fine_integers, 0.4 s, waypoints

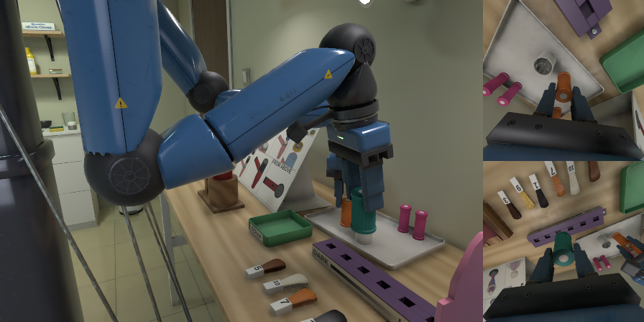R 405 -240 191, 22 -2 -98, 18 98 2, 39. L 547 -53 83, 11 8 -99, -63 78 -1, 31. Base. Camera 55 -582 377, 36 89 -26, 92 -38 -3
40473,-23984,19114,2596,29115,-39,3878,54674,-5282,8291,-10062,28335,624,3126,0,0,0

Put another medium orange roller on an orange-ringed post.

40405,-23949,19180,2595,29102,-49,3565,43897,14,19191,-3231,29352,-1040,2706,14,53,5
